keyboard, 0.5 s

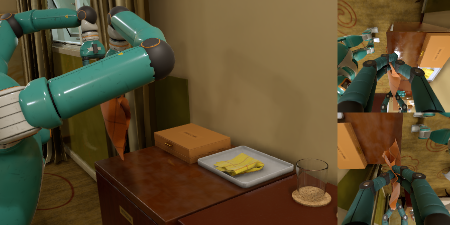R -179 241 1196, -16 96 25, -84 -1 -54, 0, tips 0 -6 145, 12 3 147, -12 4 148. L -268 234 1345, 8 98 -17, 88 1 47, 0, tips 0 -1 144, 12 1 144, -12 -4 147. Base. Camera 520, -2 26 97, 100 7 0

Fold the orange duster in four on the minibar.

R> r2 k1 e1 l1 L> a1 f2 w1 i1 q2
